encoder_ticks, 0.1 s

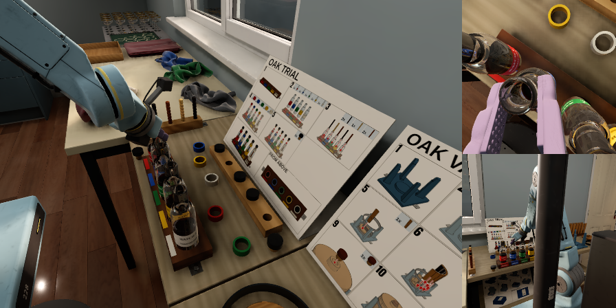R joints -21 16 -27 126 66 43 56, 519 73 157, 45 46 -77, 71 -70 0, 25. Torso joints 405. Base. Camera 460 -444 477, 33 73 -60, 91 -41 1
1808,2228,1737,3484,2796,2539,2682,25,405,0,0,2048

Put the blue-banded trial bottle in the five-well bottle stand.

1808,2228,1737,3484,2796,2539,2681,36,405,0,0,2048
